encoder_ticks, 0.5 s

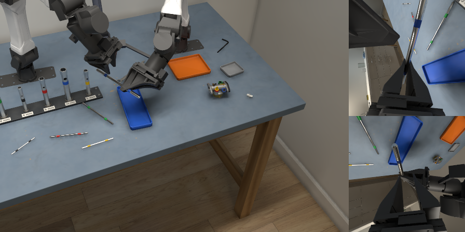R joints 34 4 91 56 72 6, 330 -48 186, 22 53 -82, -59 74 32, 28. L joints 31 5 122 1 65 79, 378 -17 135, 41 -73 -55, -37 42 -83, 9. Camera 1308 -243 977, -65 28 -71, 36 93 4
2437,2089,3079,2682,2864,2115,28,2398,2099,3440,2054,2790,2948,9

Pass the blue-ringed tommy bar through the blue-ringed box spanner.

2272,2089,2979,2888,2813,1792,31,2445,2270,3372,1761,2684,3018,0
